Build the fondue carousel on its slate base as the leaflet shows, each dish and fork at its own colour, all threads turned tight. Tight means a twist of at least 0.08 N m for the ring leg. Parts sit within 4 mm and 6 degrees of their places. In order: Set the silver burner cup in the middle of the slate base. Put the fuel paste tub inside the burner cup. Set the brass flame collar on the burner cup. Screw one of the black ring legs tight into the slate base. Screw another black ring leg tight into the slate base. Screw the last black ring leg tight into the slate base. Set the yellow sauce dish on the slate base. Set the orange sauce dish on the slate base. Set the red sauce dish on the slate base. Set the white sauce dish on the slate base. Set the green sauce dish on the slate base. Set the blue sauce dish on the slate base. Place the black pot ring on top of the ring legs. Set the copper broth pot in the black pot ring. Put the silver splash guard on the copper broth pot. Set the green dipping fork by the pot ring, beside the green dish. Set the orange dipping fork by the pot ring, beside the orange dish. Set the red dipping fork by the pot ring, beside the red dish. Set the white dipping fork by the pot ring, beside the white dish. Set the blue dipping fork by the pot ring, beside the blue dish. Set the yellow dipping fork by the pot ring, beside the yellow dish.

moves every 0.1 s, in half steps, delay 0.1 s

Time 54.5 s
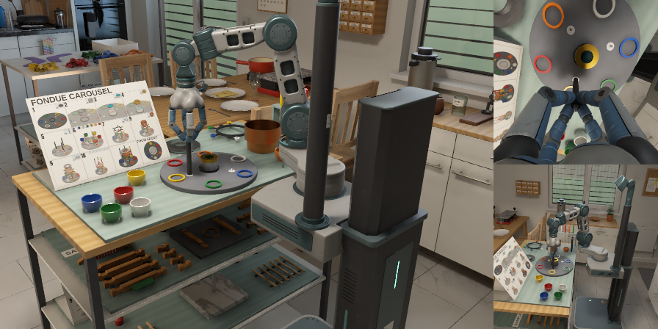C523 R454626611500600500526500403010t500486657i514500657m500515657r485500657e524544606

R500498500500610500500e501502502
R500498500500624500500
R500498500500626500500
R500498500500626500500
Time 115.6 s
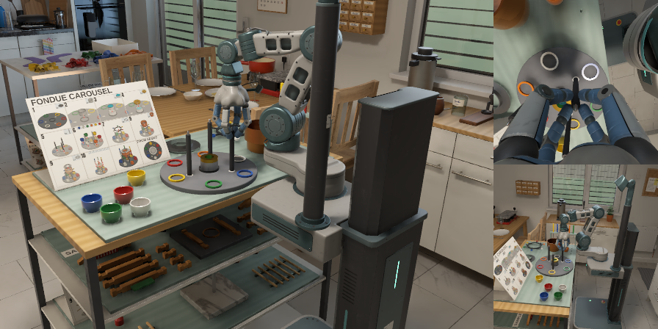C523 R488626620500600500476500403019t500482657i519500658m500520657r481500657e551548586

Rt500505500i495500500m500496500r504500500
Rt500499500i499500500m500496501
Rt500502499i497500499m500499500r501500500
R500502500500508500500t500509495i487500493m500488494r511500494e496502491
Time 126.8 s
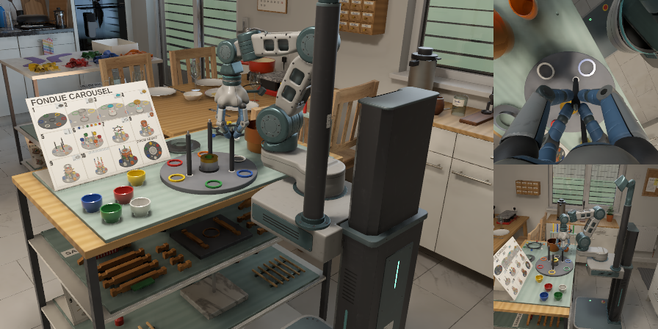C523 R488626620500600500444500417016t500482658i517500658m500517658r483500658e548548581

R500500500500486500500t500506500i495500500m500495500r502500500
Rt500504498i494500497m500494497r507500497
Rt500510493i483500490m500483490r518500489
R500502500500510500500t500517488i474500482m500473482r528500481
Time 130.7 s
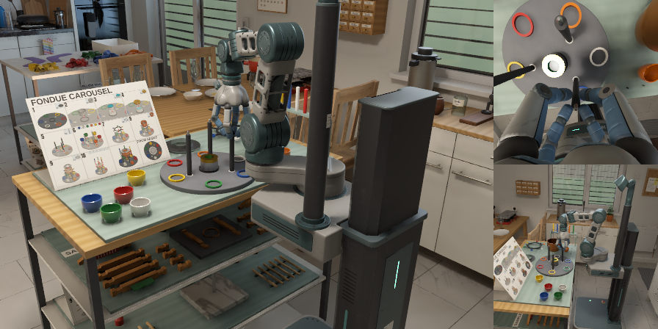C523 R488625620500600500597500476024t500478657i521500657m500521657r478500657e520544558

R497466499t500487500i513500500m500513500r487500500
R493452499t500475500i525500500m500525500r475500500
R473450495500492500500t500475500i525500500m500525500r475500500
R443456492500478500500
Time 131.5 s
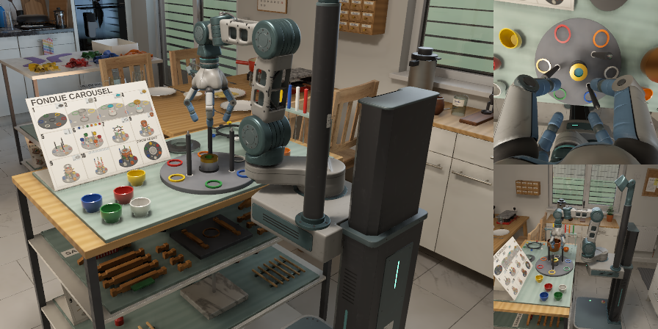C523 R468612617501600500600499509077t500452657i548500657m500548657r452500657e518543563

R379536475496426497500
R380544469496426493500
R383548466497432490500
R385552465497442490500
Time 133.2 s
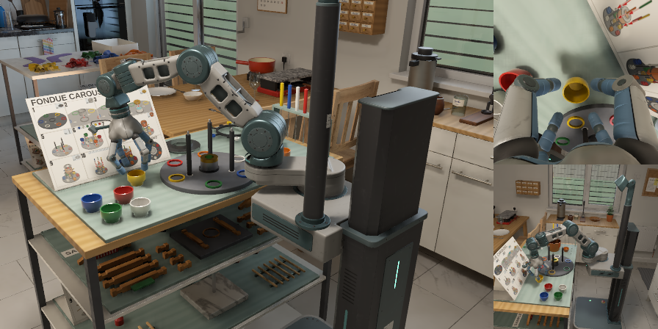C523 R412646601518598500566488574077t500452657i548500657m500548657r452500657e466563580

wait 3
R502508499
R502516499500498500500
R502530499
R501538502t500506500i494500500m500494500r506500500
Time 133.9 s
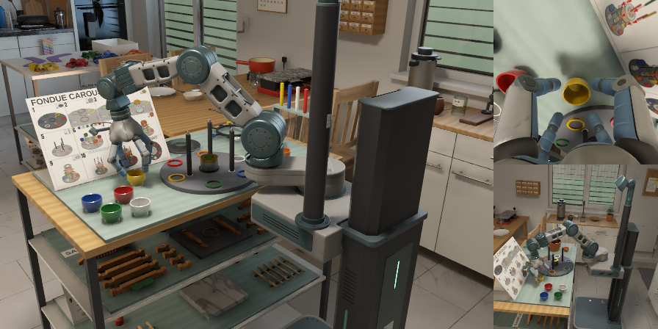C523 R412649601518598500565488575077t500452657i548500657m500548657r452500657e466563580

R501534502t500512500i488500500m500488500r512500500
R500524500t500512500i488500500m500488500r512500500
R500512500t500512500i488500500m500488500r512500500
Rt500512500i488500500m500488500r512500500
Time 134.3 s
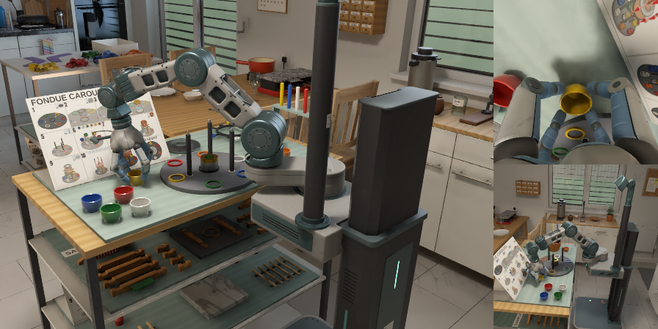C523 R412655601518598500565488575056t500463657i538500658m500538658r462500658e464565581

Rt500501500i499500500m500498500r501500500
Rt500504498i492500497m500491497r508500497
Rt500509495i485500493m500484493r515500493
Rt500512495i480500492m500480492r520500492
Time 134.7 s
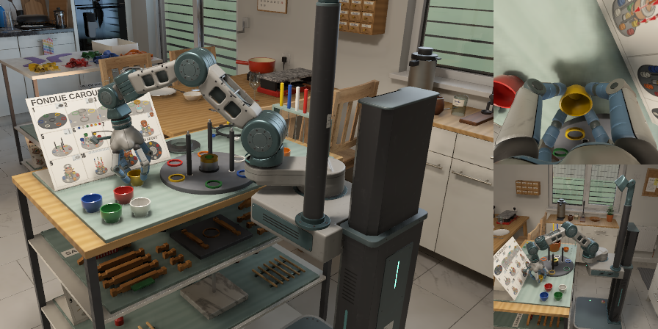C523 R412655601518598500565488575053t500464658i536500658m500536658r464500658e464565581

Ri481500493r518500493
Ri482500493m500482493
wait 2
R502488499
R509474500500496500500
R530462503502484499500
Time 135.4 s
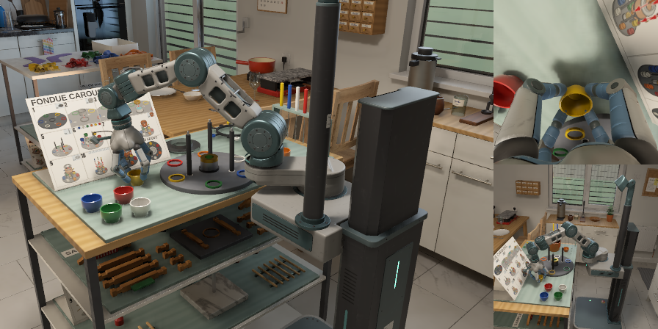C523 R412654601518598500565488575051t500465657i535500657m500535658r465500657e465565581

R558458505502470499500
R589460504500450500500
R610468502499436498500
R610482502499438498500
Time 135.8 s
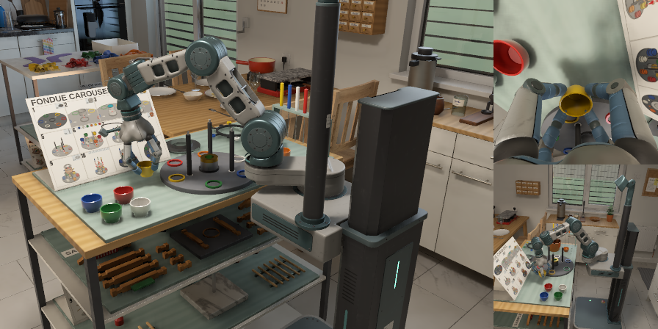C523 R423647602517598504548488587051t500465657i535500657m500535658r465500657e475555578

R594494501499448498500
R565510502501464497500
R538520501501480497500
R515520499
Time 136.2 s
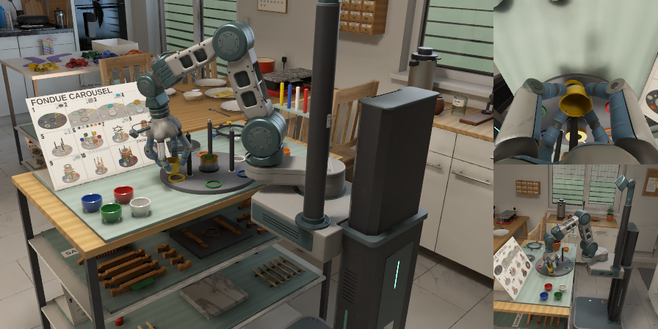C523 R442645603515598510513488598051t500465657i535500657m500535658r465500657e491546575

R504514500
hold
hold
hold
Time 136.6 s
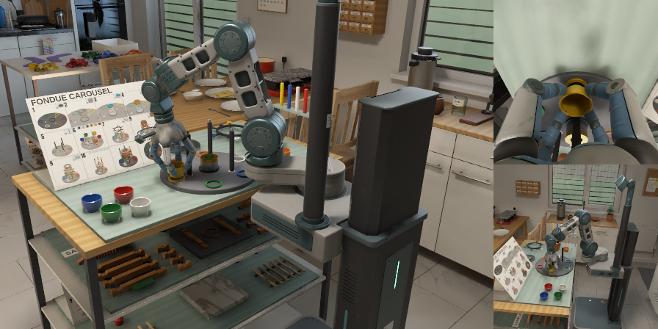C523 R444648603515598511510488599051t500465657i535500657m500535658r465500657e491546575

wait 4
R500504500499500503500
R500510500498500505500
R500512500497500504500
R502512499
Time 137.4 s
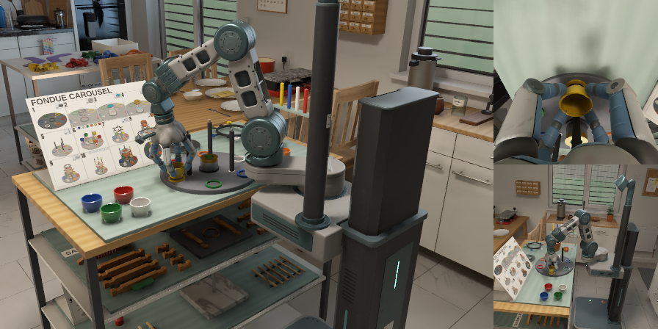C523 R444649602514599510510488599051t500465657i535500657m500535658r465500657e492546575

R500510500
R501506502
R501502502
hold
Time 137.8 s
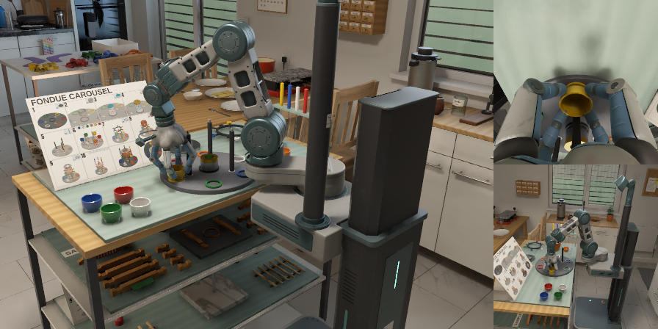C523 R444651602513599509510489599051t500465657i535500657m500535658r465500657e491546576

R500502500
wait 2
Rt500506498i491500497m500491497r509500497
R500500500t500499500i501500500m500500501r500500501
Rt500498500i502500500m500502500r498500500
Rt500496500i504500500m500504500r496500500
Rt500492500i507500500m500508499r492500499
Ri507500500
Ri505500500r495500500
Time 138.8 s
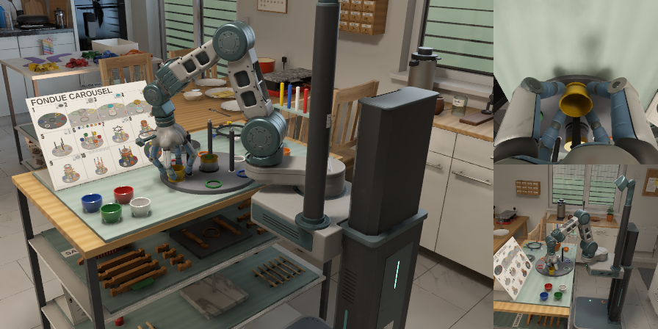C523 R444651602513599509510489599060t500460657i539500658m500539658r461500658e491546576

Rt500499500i502500500m500502500
R500492500
R500480500
R507462505t500496500i504500500m500504500r496500500
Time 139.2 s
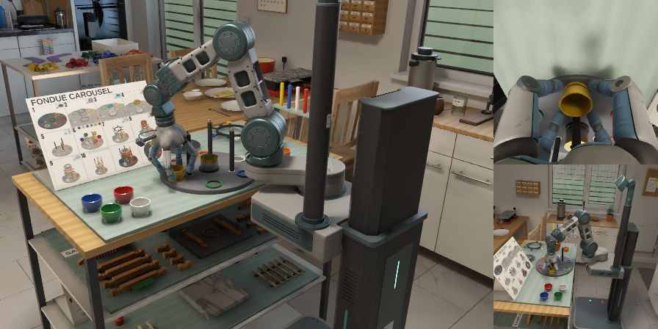C523 R444651602513599509510489599070t500456657i544500658m500544657r456500657e491546576

R515444513
R531426527499500503500i504500500r496500500
R550414543
R567410556497500504500
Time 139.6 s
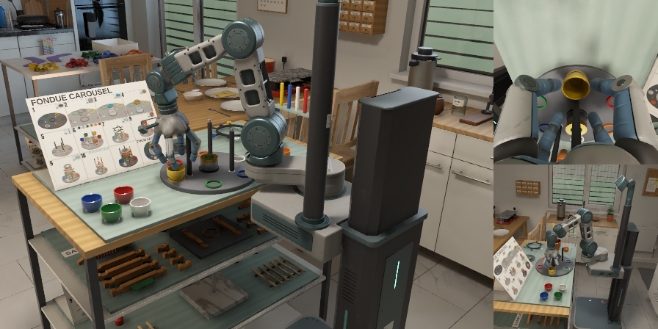C523 R447640605512599509510490599076t500452657i547500658m500548657r453500657e499544575

R576414561495500504500
R584422563496502506500
R592430566497502508500
R601444566495500509500
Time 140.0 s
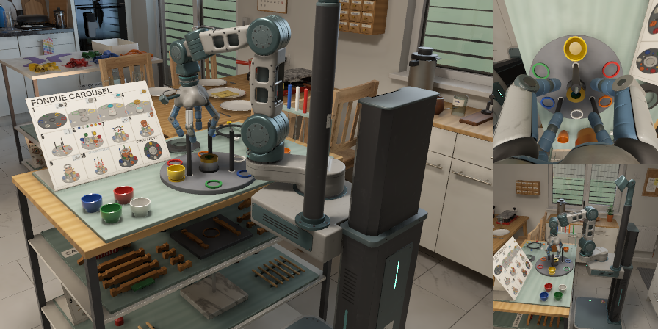C523 R462622617508599507511492599077t500452657i548500658m500548657r452500657e516542575

R610460566495500509500
R614482565495500509500
R617504558495500509500
R618526554495502509500e514516484
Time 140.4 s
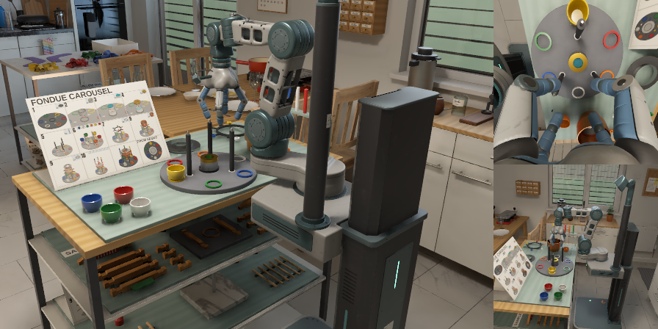C523 R483613630500600504511496599077t500452657i548500658m500548657r452500657e530545573

R618544549496502511500
R613554545496500511500
R610560544496500511500
R607562546496500511500
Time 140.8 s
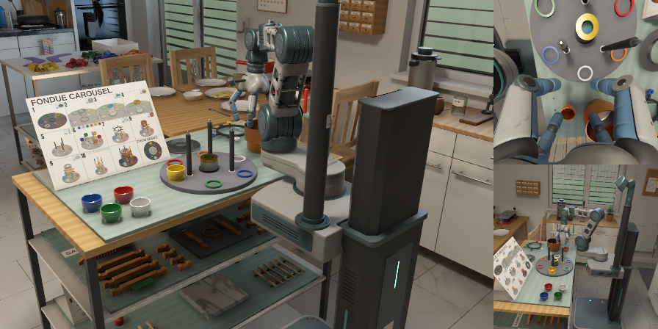C523 R507621641492600501511500599077t500452657i548500658m500548657r452500657e532548571

R605560551495502509500
R592558551496502506500
R568562545500500504500
R542560531
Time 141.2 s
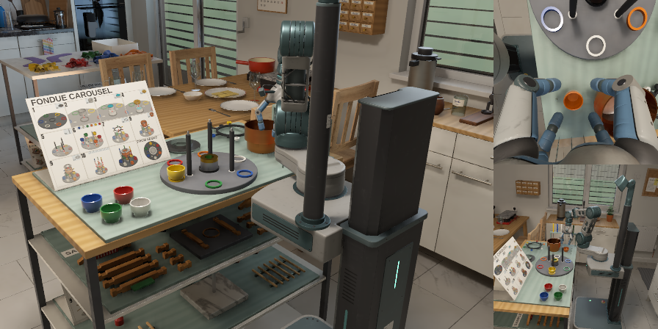C523 R528634651485599498512504599077t500452657i548500658m500548657r452500657e535545585

R519552515
R504536507
R499520503
R498510501
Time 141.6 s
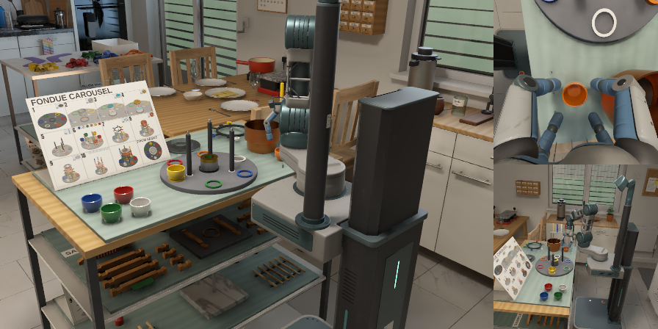C523 R534645655484599498511504599077t500452657i548500658m500548657r452500657e538543595

R500504500500500500500
hold
hold
hold
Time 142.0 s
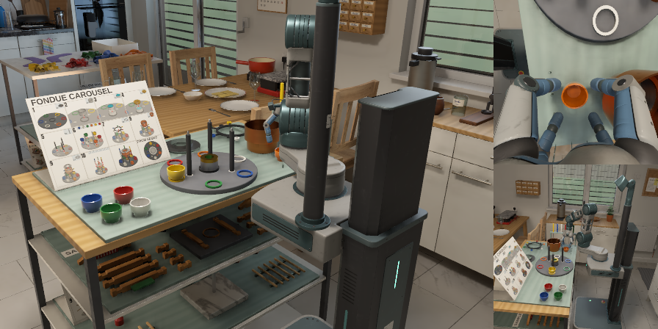C523 R534646655484599498511504599077t500452657i548500658m500548657r452500657e538543596

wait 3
R500508500
R500518500
R498532501
R499540503t500505500i494500500m500494500r506500500e488496535
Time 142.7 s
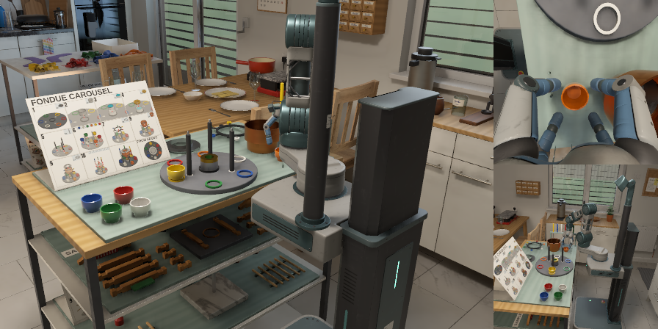C523 R534648655484599498511504599077t500452657i548500658m500548657r452500657e539543598

R500536500t500512500i488500500m500488500r512500500e481498534
R500524500i488500500r512500500e486500522
R502510499499502498500t500512500i488500500m500488500r512500500
Rt500511500i488500500m500488500r512500500
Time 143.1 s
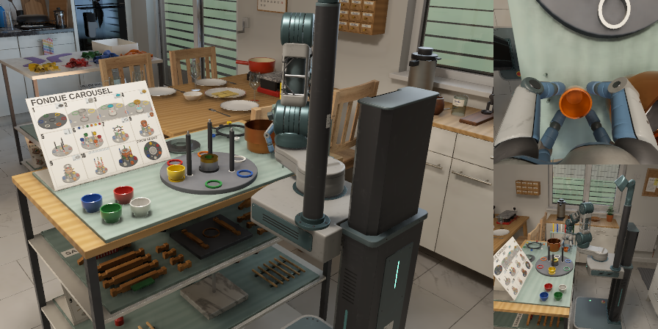C523 R534655655484599498511504599056t500463657i538500658m500538657r462500657e537542604

R498500501t500499500i499500500m500495500r502500500
Rt500503498i492500497m500493497r507500497
Rt500508496i485500494m500486494r515500494
Rt500513495i480500492m500482492r520500492
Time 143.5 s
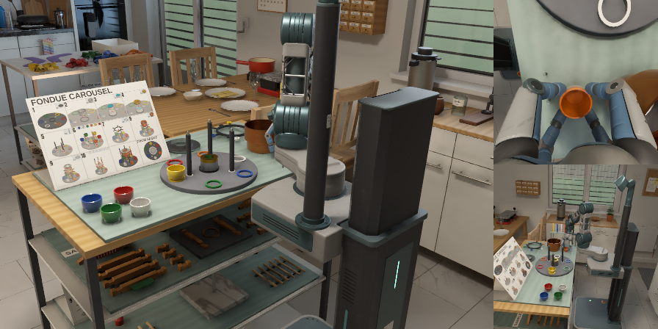C523 R534655656484599498512504599053t500464657i536500658m500536658r464500658e536542604

R499500498
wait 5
R499498503
hold
hold
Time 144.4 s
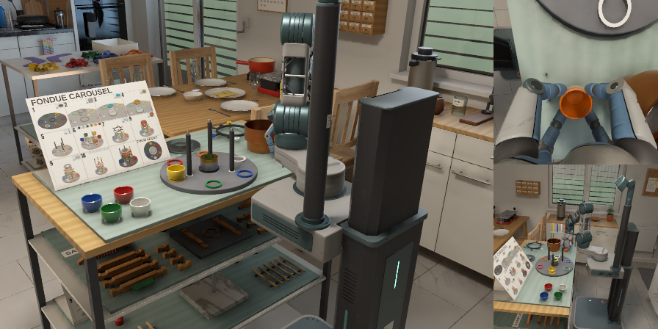C523 R534655656484599498512504599051t500465657i535500658m500535657r465500657e536542604

hold
R500488500
R500474500
R497448499e474500461
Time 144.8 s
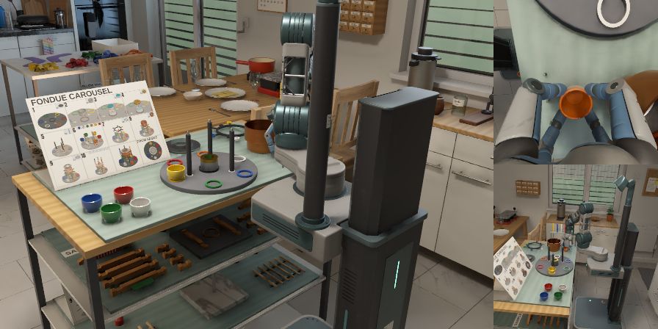C523 R534654656484599498512504599051t500465657i535500658m500535657r465500657e536542604

R493426499e461502452
R478410495e462502445
R462408494500498500500e470504448
R440430496500492500500
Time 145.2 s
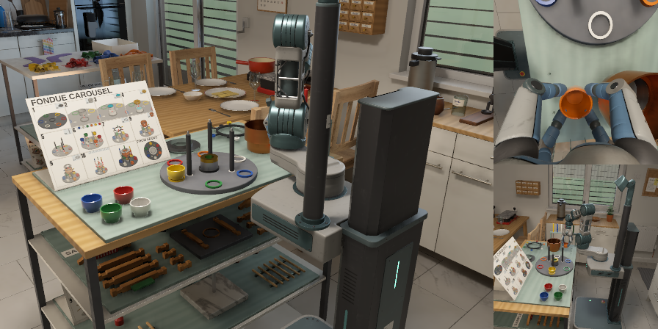C523 R532640655484599498512504599051t500465657i535500658m500535657r465500657e530543594

R417460498498482501500
R396488506498460501500
R386506513500436500500
R379514521501420502500
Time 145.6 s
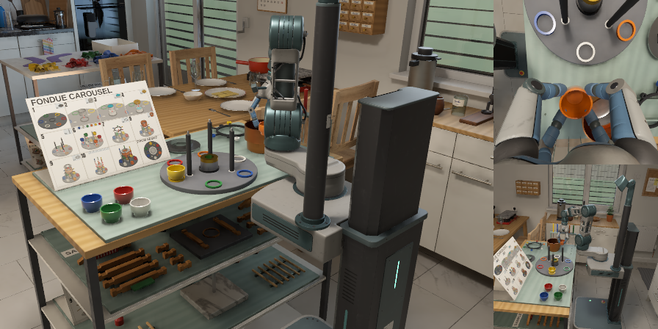C523 R516630655485599496498504600051t500465657i535500658m500535657r465500657e527543591

R377516526501414502500
R378516533501412502500
R378514533501412502500
R381510525501414502500
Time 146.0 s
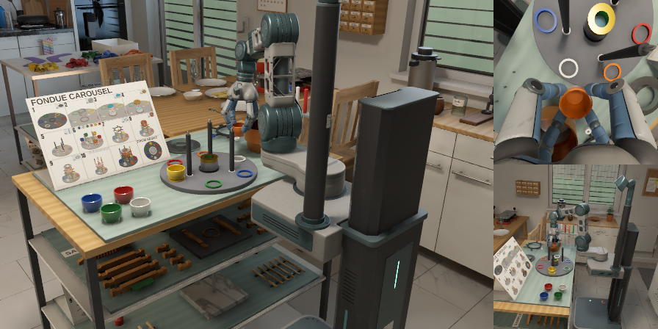C523 R491633660490599488442504581051t500465657i535500658m500535657r465500657e522543606

R387510515501418502500
R407512492501430502500
R431518473501444502500
R461534466501460502500
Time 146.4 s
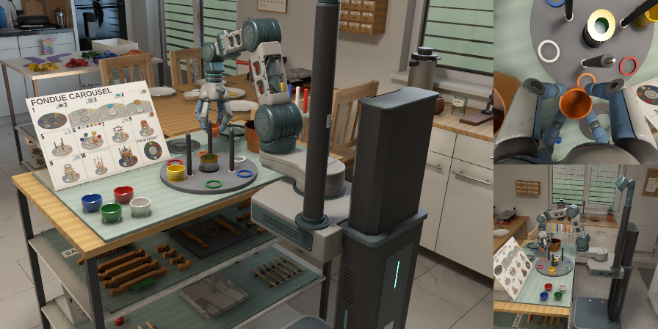C523 R468636662499599484407505537051t500465657i535500658m500535657r465500657e509548618

R482548469501470502500
R495550480500482500500
R500538491500492500500
R501524497
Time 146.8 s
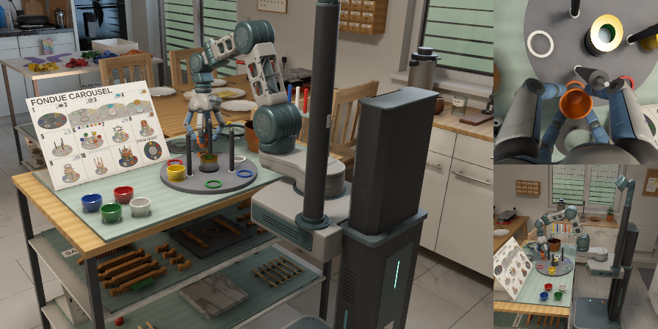C523 R463644656502599484401504514051t500465657i535500658m500535657r465500657e505550618

R502512499
R500504500
hold
hold
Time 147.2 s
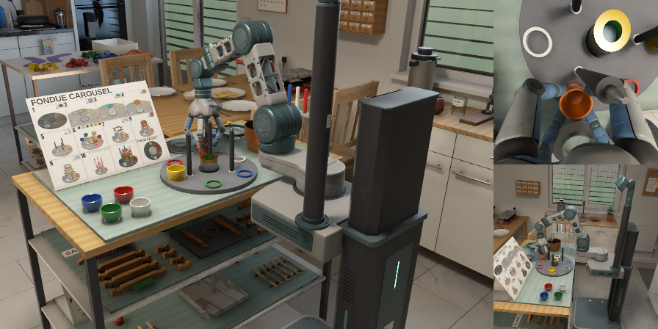C523 R463648656502599484401504513051t500465657i535500658m500535657r465500657e504550618

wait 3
Rt500510497i481499493r519499493
hold
hold
R502506499
R502512499
R502514499
R500512500
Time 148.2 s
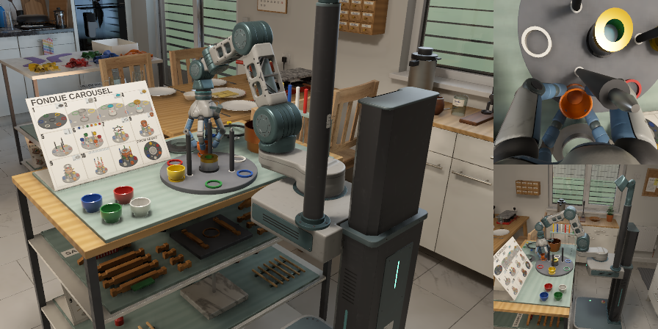C523 R463649656502599484401504514051t500465657i535500658m500535657r465500657e504550619

R500510500
R500506500
Ri481499493r519499493
R500500500i481499493r519499493
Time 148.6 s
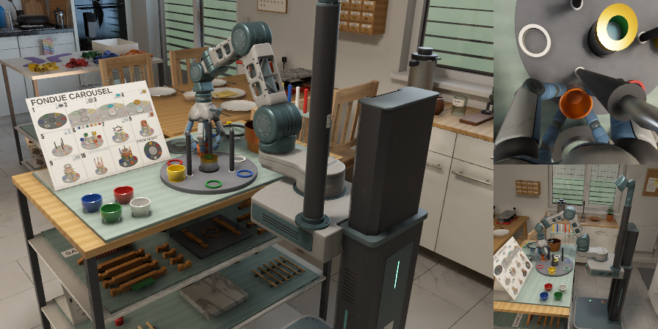C523 R463651656502599484401504514051t500465657i535500658m500535657r465500657e503551619

Ri481499493r519499493
Ri481499493r519499493
Ri481499493r519499493
Ri481499493r519499493
Ri481499493r519499493
Rt500505499i490499497m500491497r510499497
Rt500501500i501500500m500500499r501500500
R500498500t500498500i502500500m500502500r498500500
Rt500496500i504500500m500504500r496500500
Rt500492500i508500500m500507500r492500500
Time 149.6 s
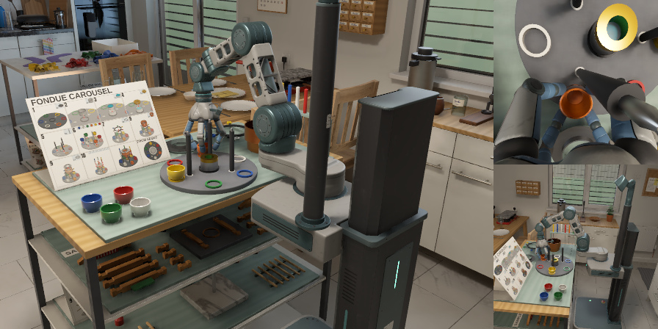C523 R463651656502599484401504514055t500463657i537500658m500537657r463500658e503551619

Rt500492500m500507500
R500500500t500495500i505500500
R500498500m500502500
R500488500
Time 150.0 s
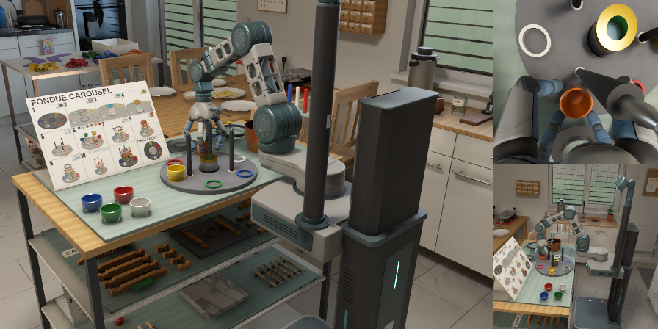C523 R463651656502599484401504514069t500456657i544500658m500544657r456500658e503551619

R497474499t500496500i504500499m500505500r496500499
R487456500
R468446498m500504500r496500500
R435446489503500501500i502500500r498500500
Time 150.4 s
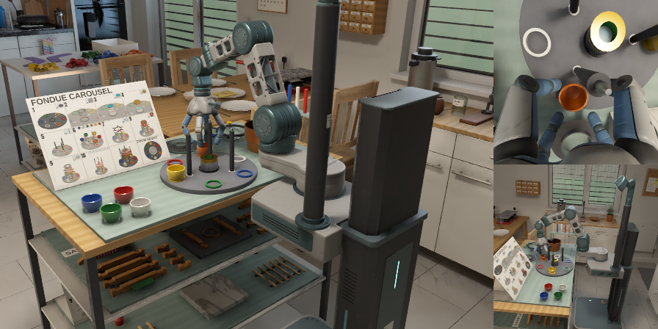C523 R461644656502599484401504514076t500452657i547500657m500547657r453500657e504550618

R407454474505498502500
R396470446509498500500
R403486420509498500500
R419496397510498502500
